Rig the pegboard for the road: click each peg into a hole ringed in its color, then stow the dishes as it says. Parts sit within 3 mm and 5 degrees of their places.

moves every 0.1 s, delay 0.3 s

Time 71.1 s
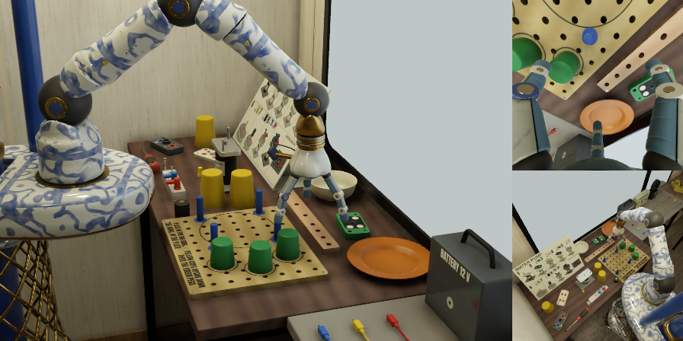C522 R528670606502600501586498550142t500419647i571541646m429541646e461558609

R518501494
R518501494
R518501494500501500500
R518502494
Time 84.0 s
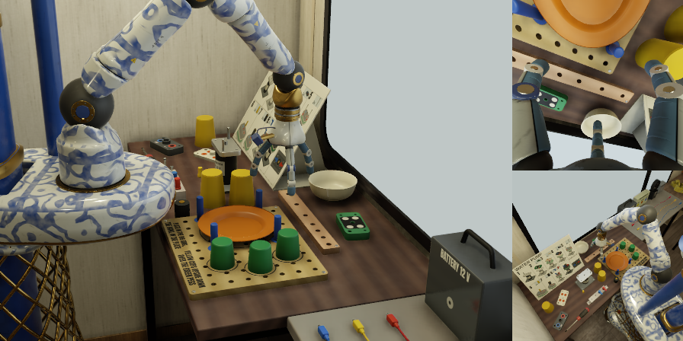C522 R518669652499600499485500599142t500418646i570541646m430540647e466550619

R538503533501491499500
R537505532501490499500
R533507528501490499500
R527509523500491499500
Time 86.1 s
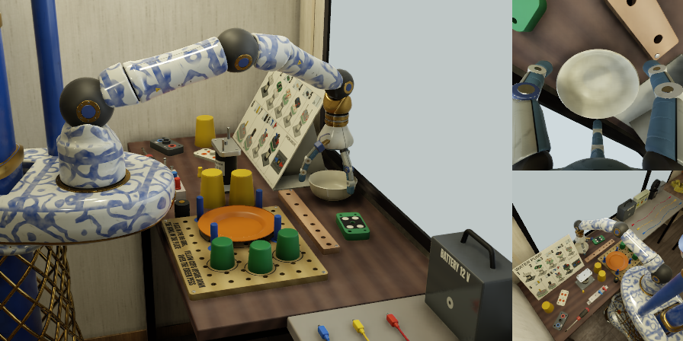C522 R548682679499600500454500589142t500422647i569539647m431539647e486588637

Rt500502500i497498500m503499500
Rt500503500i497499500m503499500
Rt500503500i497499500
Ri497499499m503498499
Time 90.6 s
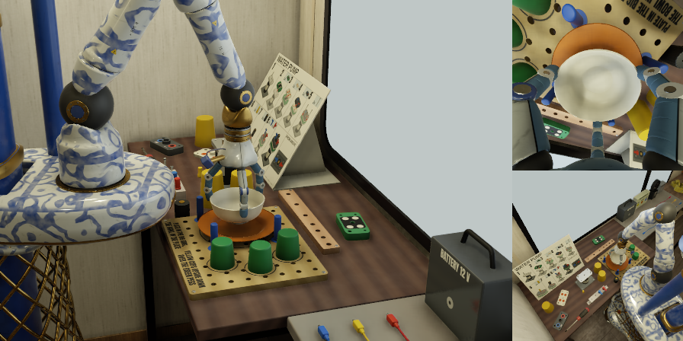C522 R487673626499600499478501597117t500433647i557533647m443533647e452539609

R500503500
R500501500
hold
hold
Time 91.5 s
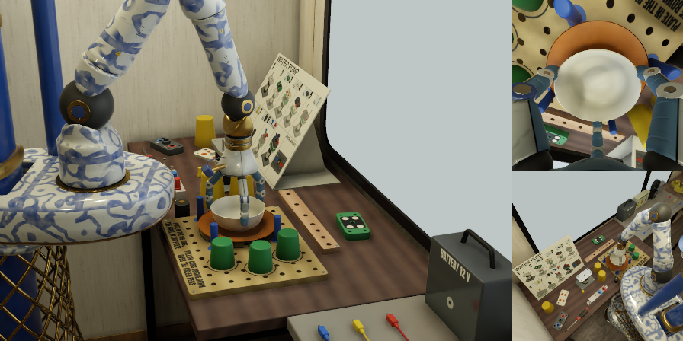C522 R487678626499600499478501598117t500433647i557533647m443533647e456542610

Rt500499500i501501500m499501500
Rt500498500i502501500m498501500
Rt500495500i505503500m495503500
Rt500493500i507504500m493504500
hold
Ri503502500m497502500
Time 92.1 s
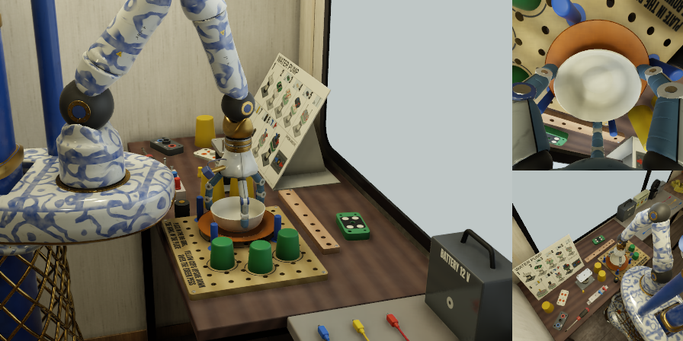C522 R488679626499600499478501597124t500429647i560534647m440534647e457542610

hold
R500499500
R500494500
R500487500501501499500t500504500i497499500m503499500
R499478503t500510500i493496500m507496500
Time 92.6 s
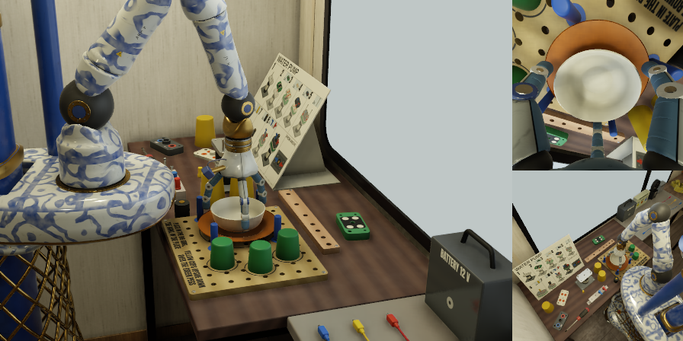C522 R488679626499600499478501597139t500423647i567538647m433538647e457542610

R498470507501501500500t500512500i490494500m510494500
R496467520502501500500t500509500i490494500m510494500
R494468533502501500500t500506500i490494500m510494500
R492474542502501500500t500504500i490494500m510494500
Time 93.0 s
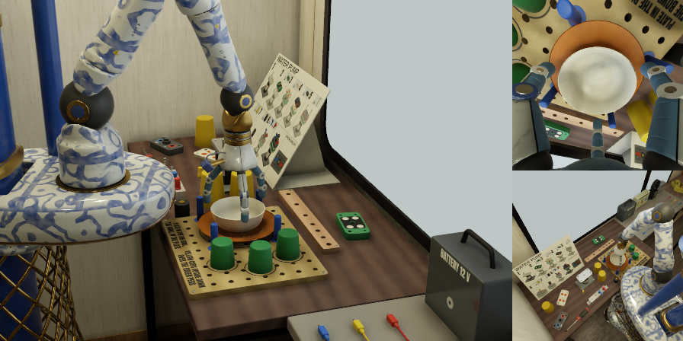C522 R487673626500600500479500598131t500427647i563537647m436537647e452539609

R492480547502502500500t500505500i490494500m510494500
R492485549502502501500t500506500i490494500m510494500
R491489550502501501500t500508500i491495500m509495500
R490492550503501500500t500508500i496498500m504498500
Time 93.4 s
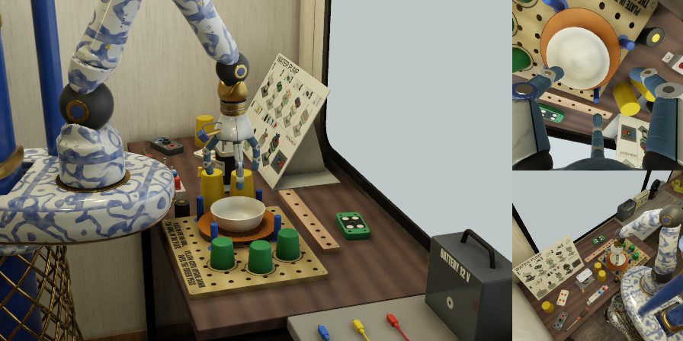C522 R485659639501600502480498598104t500438647i551529647m449529647e440533612

R490493551503501499500t500509500i497498500m503498500
R491495551503502500500t500508500
R491496550t500500499i494497499m506497499
R491497550502501500500t500501500i499500500m501500500
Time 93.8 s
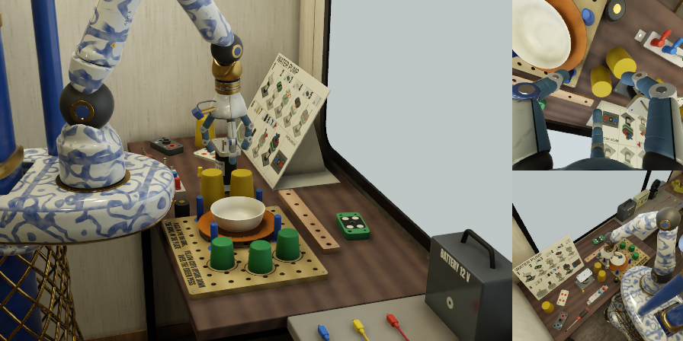C522 R481654661501600505483496598082t500447647i540523647m459523647e439533619

R490498551503502499500t500502500
R490499551503502499500
R490499550503501500500t500502500
R491499550503501500500i501500500
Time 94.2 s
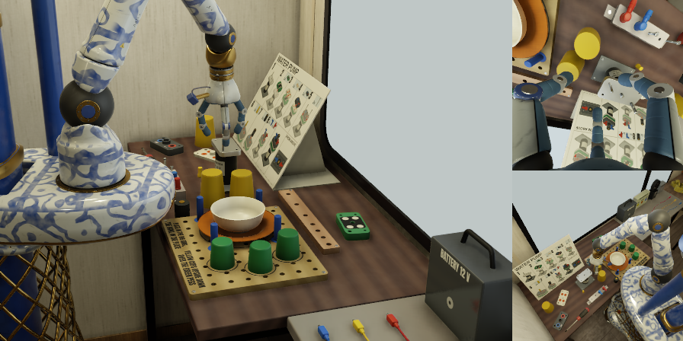C522 R478652681502600507485494599074t500452646i537522646m463522646e443536628

R491500551
R490501551502501499500
R490501550503502499500
R491501550503502499500
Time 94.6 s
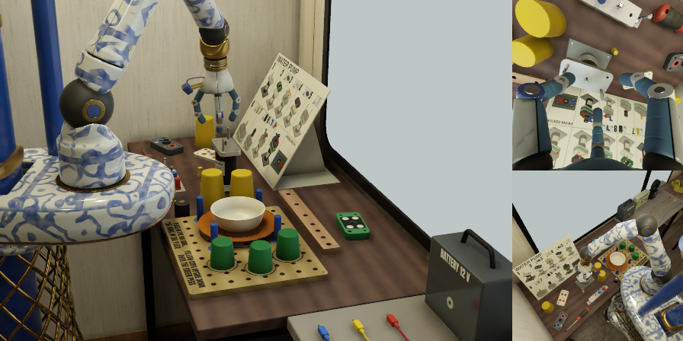C522 R473651707503599510488490599074t500454647i538522647m461522647e447541639

R491502551503501499500
R490503552503501499500
R491503551503501499500
R492504550503502500500
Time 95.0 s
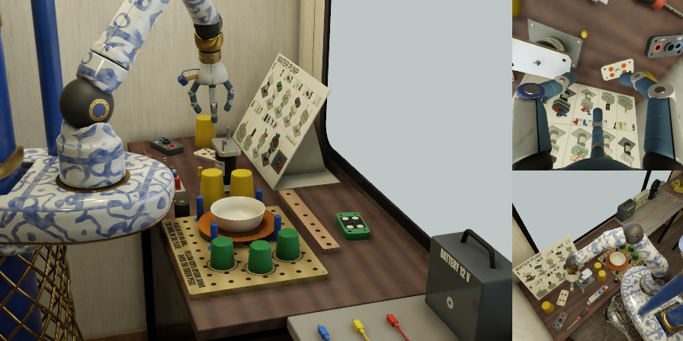C522 R469652730504599513490488599074t500455647i539522647m461523647e448549654

R491506550503502500500
R491508550503501499500
R492511549503501499500
R493514542503501499500
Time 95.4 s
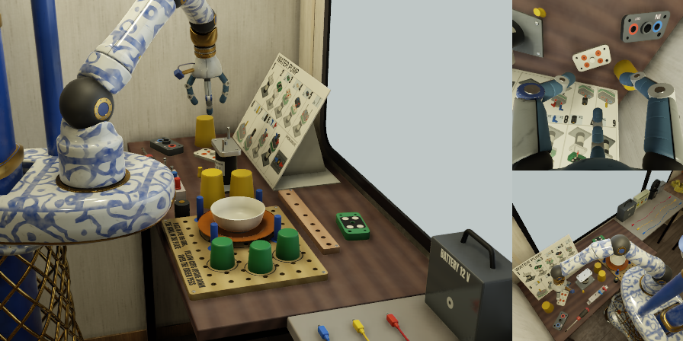C522 R465653752504599515492485599074t500455647i539522647m461523647e447562669

R495516532503501499500
R498515519503501499500
R500514509502501499500
R501510503
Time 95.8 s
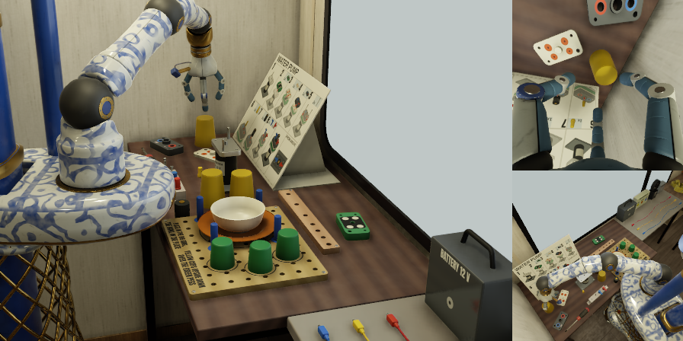C522 R461658773505598518494483598074t500455647i539522647m461523647e441581684

R501506501
R501503500
hold
R500500499
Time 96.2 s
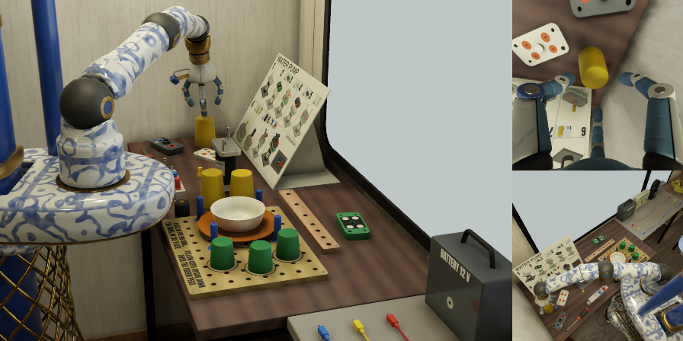C522 R460664779506598520495481598074t500455647i539522647m461523647e439589688

hold
hold
hold
R500504500
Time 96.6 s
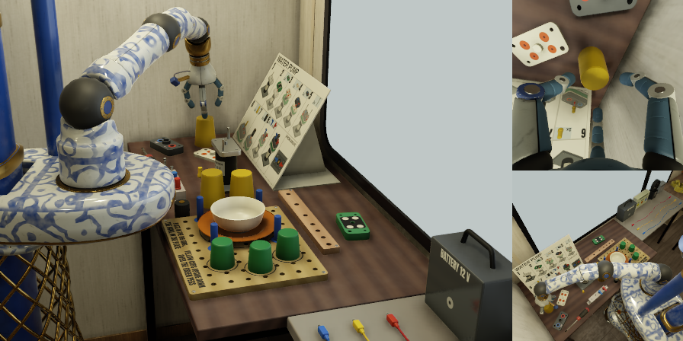C522 R460665779507598520495480598074t500455647i539522647m461523647e439590688

R500510500
R501518500
R501522500t500503500i497499500m502498500
R500518500t500505500i496498500m504497500
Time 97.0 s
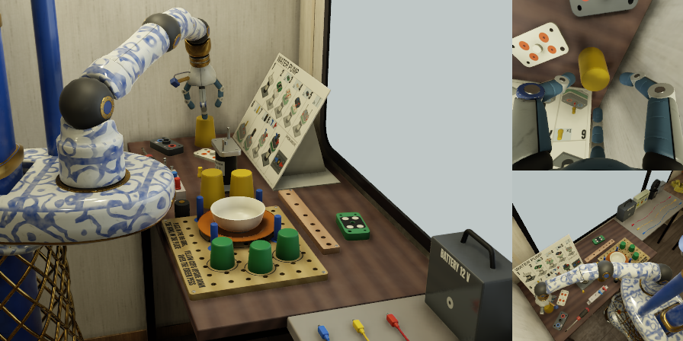C522 R460666779507598520495480598074t500455647i539522647m461523647e439590688

R499512500t500505500i496497500m504497500
R500507500t500505500i496497500m505498500
R500504500t500505500i496497500m505498500
Rt500505500i495498500m505497500
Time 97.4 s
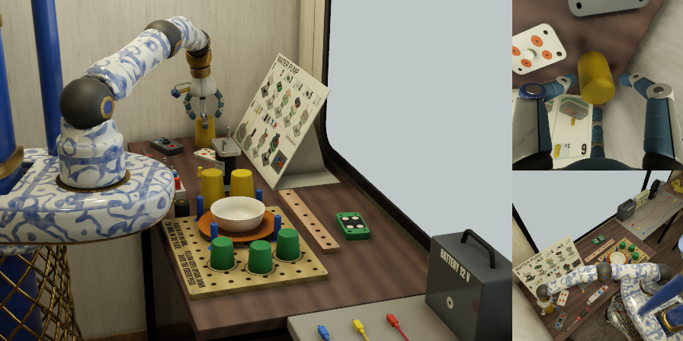C522 R460675779506598520495480598068t500458647i536521647m464521647e439594689

Rt500505500i495498500m505497500
Rt500505500i495498500m505497500
Rt500505500i495497500m505497500
Rt500502499i497498499m503498499
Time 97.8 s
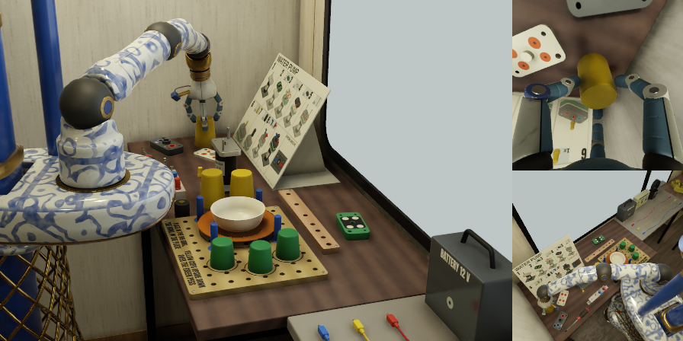C522 R460676779507598520495480598056t500464647i531518647m469518647e439595689

Rt500505498i493495497m507496497
Rt500509497i488493496m512493496
Rt500510497i488493496m512493496
R500498499t500510497i488493496
R500494500
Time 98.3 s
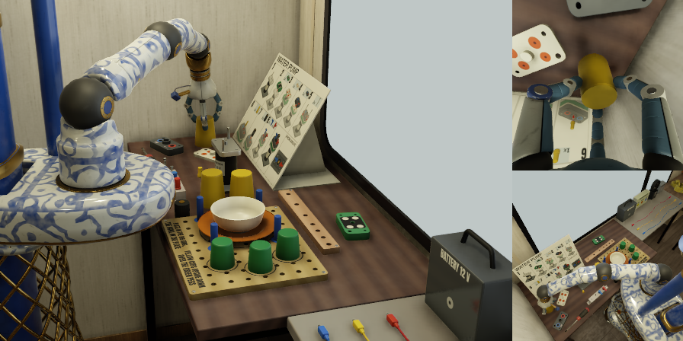C522 R460676779507598520495480598052t500466647i530517647m471516647e439595689

R501487500
R500477499500501500500
R501468496
R503460489500502500500
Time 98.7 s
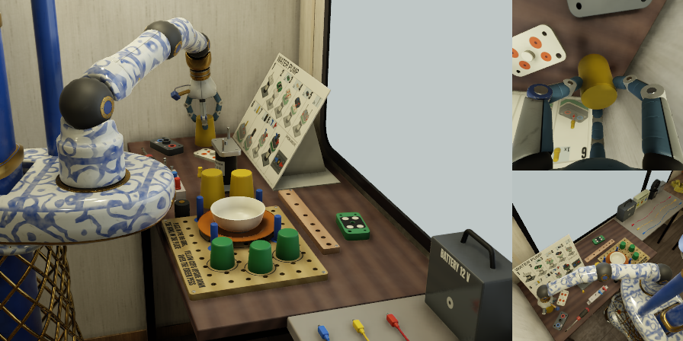C522 R460676779507598520495480598050t500467646i529517647m472516646e439595689

R506456480
R509458470500502500500
R511465463
R513471458499502501500
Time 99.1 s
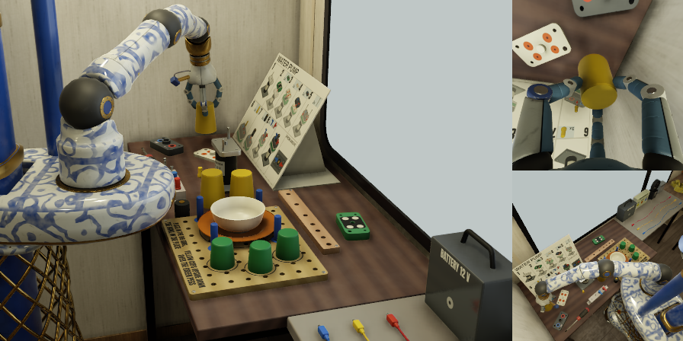C522 R461662777507598520497480598050t500467646i529517646m472516646e440585686

R514476454499502501500
R514481452499502500500
R514485451
R515488451499502501500
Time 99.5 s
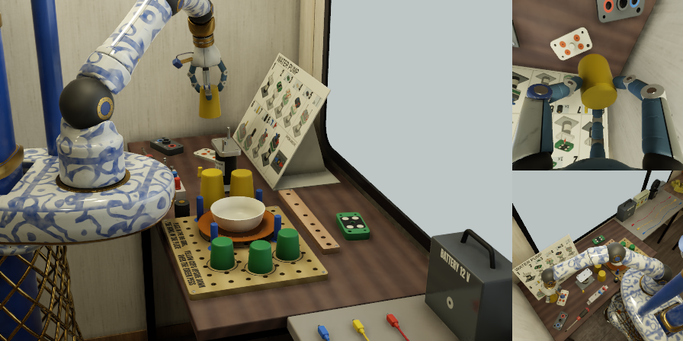C522 R465646762508598521500479598050t500467646i529517646m472516646e444563672

R516490450
R515491449499502500500
R515493450499502500500
R515494450
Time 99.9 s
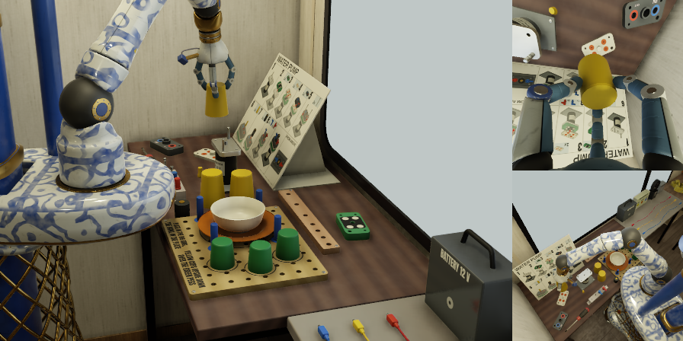C522 R471640743508598520502479598050t500467646i529517646m472516646e445548655

R516495450499502500500
R516497449
R516498449499502501500
R515498450499502501500
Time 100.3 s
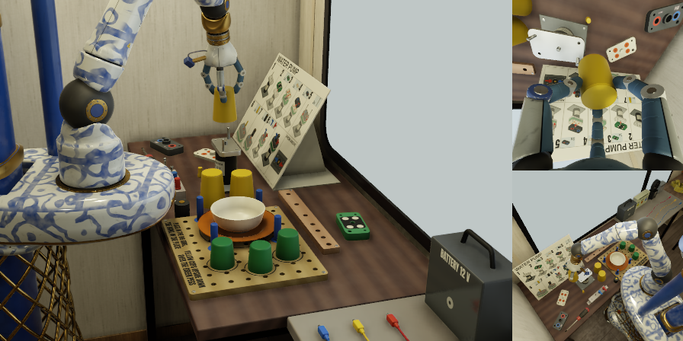C522 R477636721509598520504479598050t500467646i529517646m472516646e442539639

R515498450500502500500
R515499449500502500500
R516500450499502500500
R516501450499502500500
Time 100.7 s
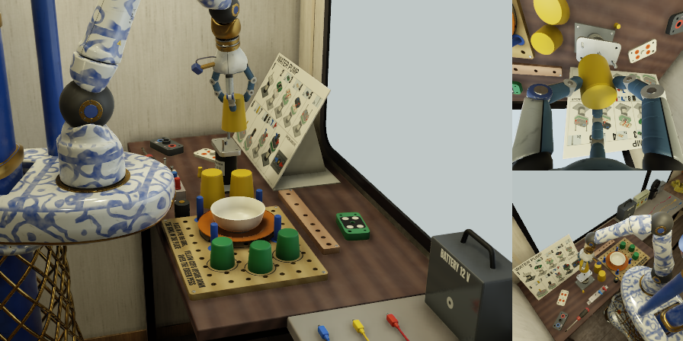C522 R484635698509598520507480598050t500467646i529517646m472516646e437533627

R515501450499502500500
R515501450499502500500
R515502451
R516502450499502500500
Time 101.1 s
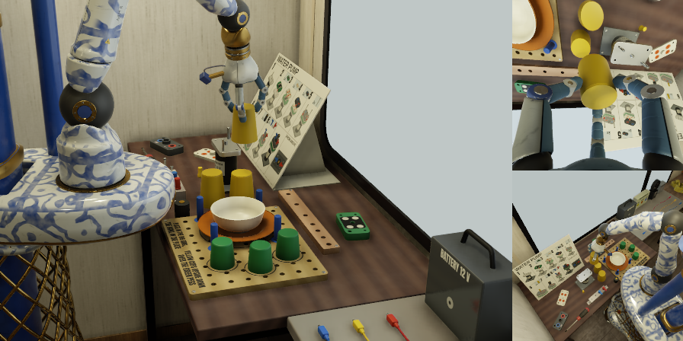C522 R492635673509598520510479597050t500467646i529517646m472516646e431530619

R515503449
R515504450500502500500
R515504450500502500500
R515505450499502500500
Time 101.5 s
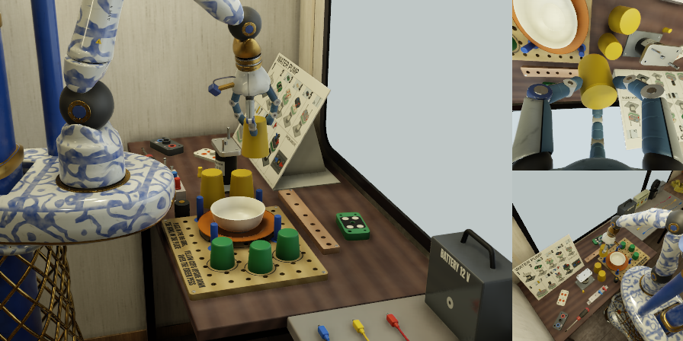C522 R498636651510598519513480597050t500467646i529517646m472516646e429529614

R515507451499502500500m512495496
R515509451499502500500
R515511452499502500500
R515515453499502499500
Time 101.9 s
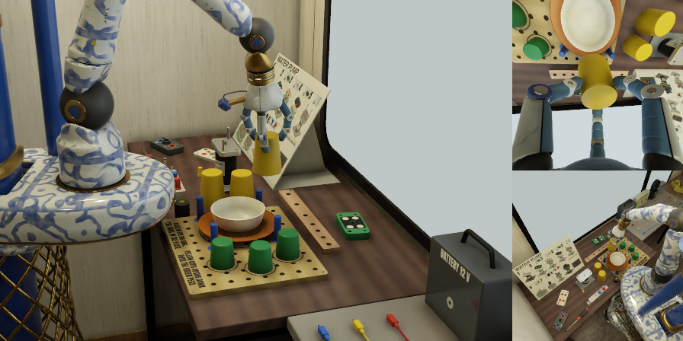C522 R504638631510598519515479597050t500467646i529517646m472516646e432530609

R514519455500502499500
R510523464500502500500
R507524475499502500500
R504521487
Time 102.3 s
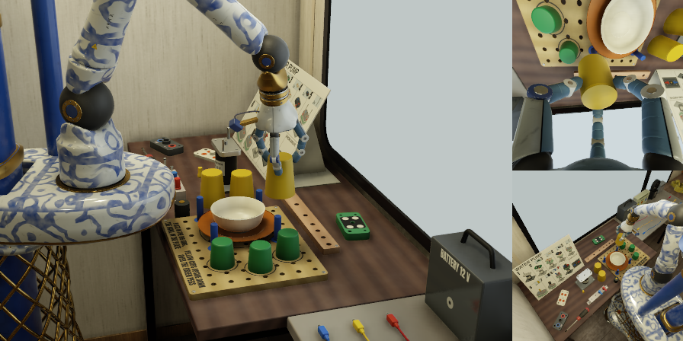C522 R511643607511598519518480596050t500467646i529517647m473516646e440534601

R501516495499501499500
R500510499
R500505501
R500502501
